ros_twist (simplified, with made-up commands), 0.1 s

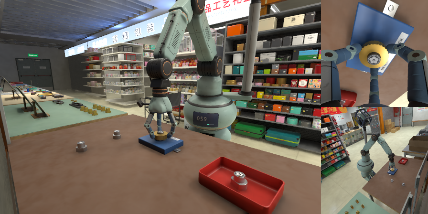R 442 -117 47, -1 0 -100, -86 51 1, 55, tips 0 -37 146, 30 17 147, -30 17 147. Base. Camera 1007 132 280, -90 -39 -20, -40 92 -1

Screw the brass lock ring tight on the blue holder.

twist: {linear: {x: 0.000, y: 0.000, z: 0.000}, angular: {x: 0.00, y: 0.00, z: 0.00}}
gripper: {position: 0.036}
thumb: {thumb_x: 0.000, thumb_y: 0.113, thumb_z: -0.069}
index: {index_x: -0.127, index_y: -0.074, index_z: -0.110}
middle: {middle_x: 0.131, middle_y: -0.080, middle_z: -0.111}
cmd_vel: {linear: {x: 0.000, y: 0.000}, angular: {z: 0.00}}
